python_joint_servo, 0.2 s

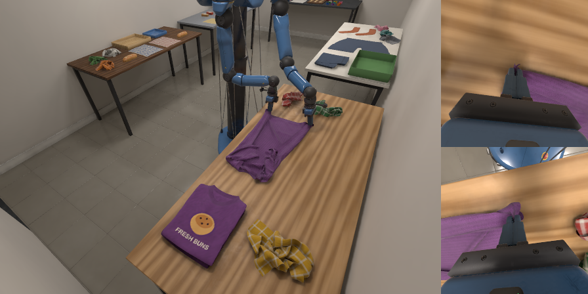R joints -37 -1 99 0 -98 9, 359 -4 853, 0 0 -100, -47 88 0, 4. L joints -12 27 58 -10 -75 -138, 626 131 847, 21 12 -97, 47 -88 -1, 4. Torso joints 767. Base. Camera 1422 -966 1798, -65 33 -68, 48 88 -4
right.servo_j([-0.649, -0.021, 1.735, 0.001, -1.710, 0.160])
right.gripper.move(0.004)
left.servo_j([-0.218, 0.474, 1.020, -0.166, -1.317, -2.403])
left.gripper.move(0.004)
torso.move(0.767)
base.move(0.000, 0.000, 0.000)

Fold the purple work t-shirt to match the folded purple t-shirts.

right.servo_j([-0.651, -0.032, 1.753, 0.002, -1.717, 0.162])
right.gripper.move(0.006)
left.gripper.move(0.002)
